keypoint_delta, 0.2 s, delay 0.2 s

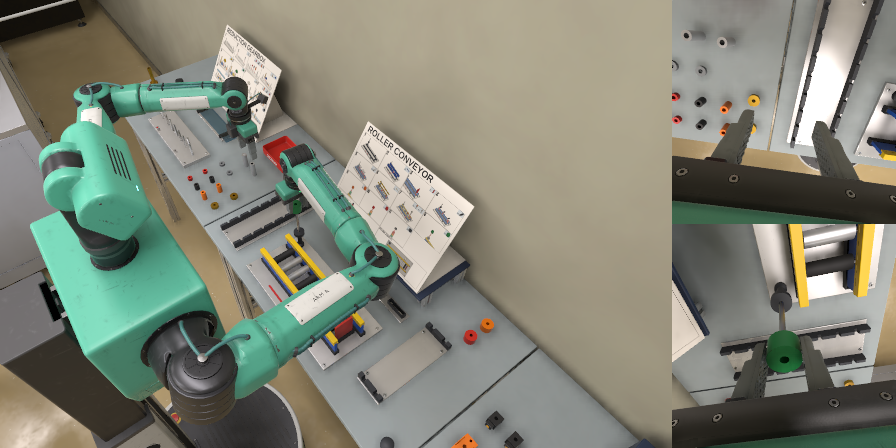R -131 1020 917, -11 98 14, -81 0 -59, 33. L -292 988 1127, 1 100 0, 59 0 -81, 60. Base. Camera 1217, -1 77 64, 100 1 0

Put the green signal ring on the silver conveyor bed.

R502509499490500496506500508 L500500500 B500500500
